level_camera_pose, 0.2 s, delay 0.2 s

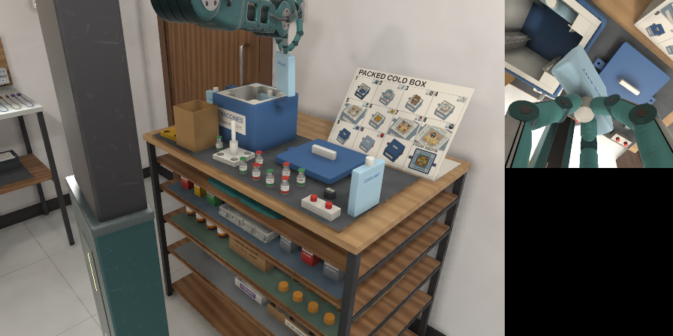R 110 212 1333, 0 100 0, 74 0 -67, 14, tips 0 -18 152, 9 5 151, -15 9 152. Base. Camera 1438, 0 44 90, 100 0 0
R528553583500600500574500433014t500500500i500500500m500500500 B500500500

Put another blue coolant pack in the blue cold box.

R502553591500600500590500457000t500524486i476487482m529483479
